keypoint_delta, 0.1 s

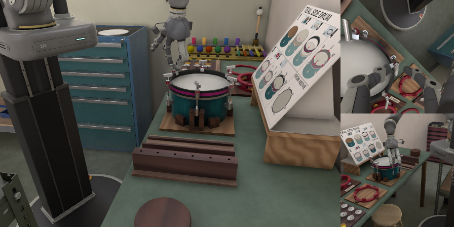R 9 284 961, -8 99 14, -51 -16 84, 30, tips 0 -28 176, 30 125 157, 0 25 178, -30 125 157. Base. Camera 468, -1 47 88, 100 2 0

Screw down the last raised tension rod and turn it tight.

R497487492503501496498500504t500497500i500500500m500503500r500500500 B500500500
